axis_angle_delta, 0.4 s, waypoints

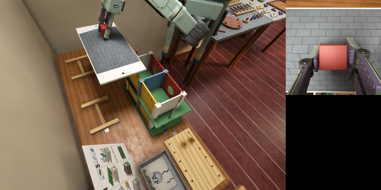R 611 -430 411, 26 -28 -93, -75 -66 -1, 35. Base. Camera 1119 -164 771, -54 -7 -84, -23 97 7

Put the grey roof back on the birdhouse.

position: 3.5 14.6 0.4; rotation: 0.42 0.79 0.44 0.3; gripper: 0.0
base: 0.0 0.0 0.0
